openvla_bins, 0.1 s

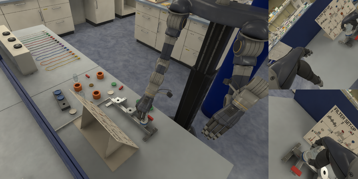R 60 160 963, -5 73 68, -58 54 -62, 28, tips 15 24 124, 24 67 126, 5 67 125, -10 43 56, -22 42 51. L 354 168 727, -4 73 68, 88 -30 38, 96, tips 15 12 123, 21 -106 124, 4 -106 125, -13 -107 122, -28 -104 102. Base. Camera 895, 4 -73 -68

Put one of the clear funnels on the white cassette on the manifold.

128 128 127 128 128 128 71 127 110 133 129 138 131 127 137 131 128 128 128 128 128 128 128 128 128 128 128 128 255 128 128 128 128 128 128 128 128 128 128 128 128 128 128 128 128 128 128
